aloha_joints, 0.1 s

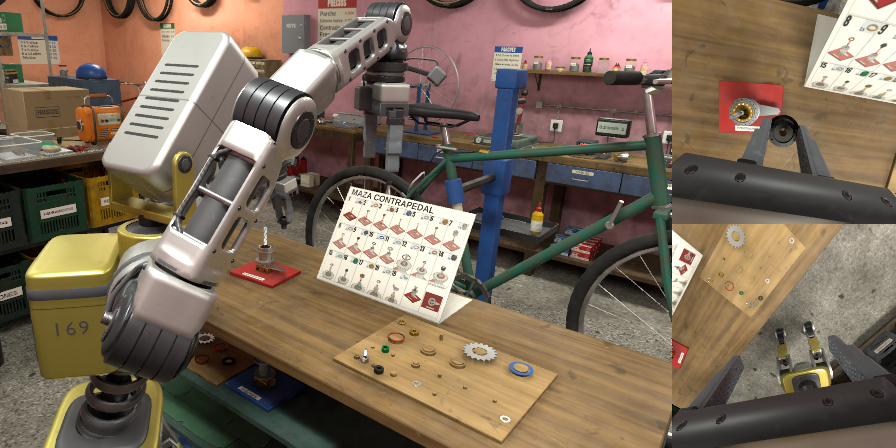R joints 150 -12 -132 38 -15 112 -138, 403 27 497, 0 0 -100, 0 -100 0, 110. L joints 76 98 -65 80 -94 87 16, 338 654 208, 21 14 -97, 56 -83 0, 33. Torso joints 405. Base. Camera 117 -815 661, 24 92 -31, 97 -24 3
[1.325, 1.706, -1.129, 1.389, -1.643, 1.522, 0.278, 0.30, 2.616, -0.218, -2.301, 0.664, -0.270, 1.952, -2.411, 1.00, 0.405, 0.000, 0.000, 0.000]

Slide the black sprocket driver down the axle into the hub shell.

[1.311, 1.741, -1.128, 1.271, -1.620, 1.504, 0.142, 0.21, 2.617, -0.218, -2.301, 0.665, -0.271, 1.951, -2.411, 1.00, 0.405, 0.000, 0.000, 0.000]
